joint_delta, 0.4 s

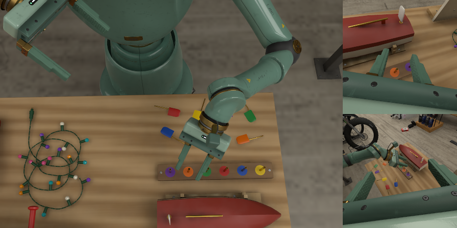R joints 103 36 -39 130 -126 95 1, 433 -40 403, 50 73 -46, 86 -49 15, 110. L joints 53 41 -37 117 66 -81 -135, 605 158 107, 68 -39 -62, -50 -87 0, 45. Torso joints 217. Camera 733 110 908, -33 1 -95, 2 100 0

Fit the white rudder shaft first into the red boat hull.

done
